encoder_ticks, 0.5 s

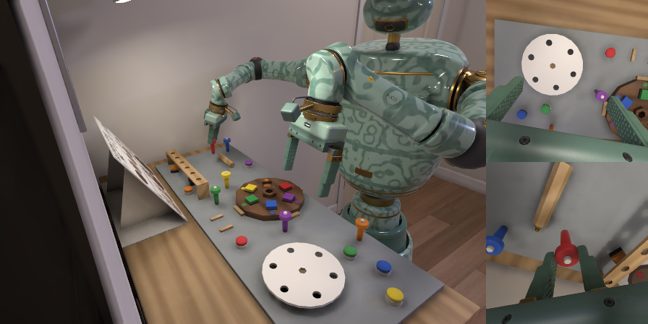R joints 94 93 -89 117 104 -103 -60, 391 -515 120, 12 -25 -96, 89 46 -1, 29. L joints 92 13 -55 78 120 -142 -88, 591 72 255, 22 -7 -97, -31 -95 0, 110. Torso joints 285. Base. Camera 1019 376 550, -59 -67 -45, -73 68 -5
3115,3107,1036,3383,3234,874,1368,29,3096,2194,1420,2931,3416,436,1042,110,285,0,0,2048

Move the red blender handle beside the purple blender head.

3182,2966,978,3555,3318,732,1735,20,3098,2195,1420,2932,3419,435,1043,110,284,0,0,2048
